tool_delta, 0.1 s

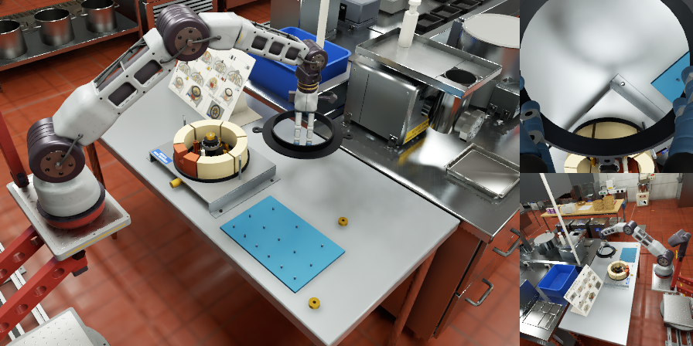R 159 822 1180, 0 100 1, -8 1 -100, 126, tips 18 -86 134, 18 83 142, -18 83 142, -18 -86 142. Base. Camera 1012, 2 65 76, 100 -3 0

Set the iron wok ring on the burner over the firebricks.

R456500476500500461500t504462463i500545449m500545449r500473471 B500500500
